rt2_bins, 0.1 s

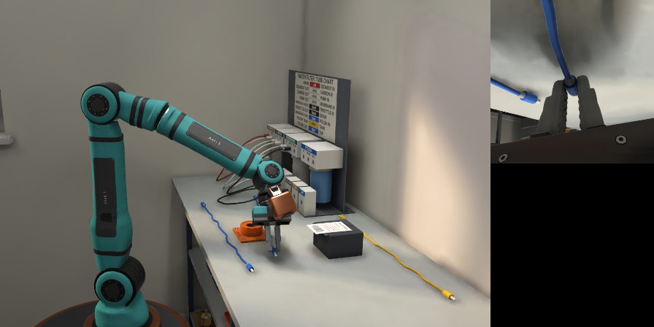R 479 -332 38, -13 -60 -79, 98 -21 0, 13. Camera -33 -1621 623, 30 92 -24, 95 -31 0

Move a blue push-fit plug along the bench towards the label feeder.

0 121 111 128 128 128 126 254
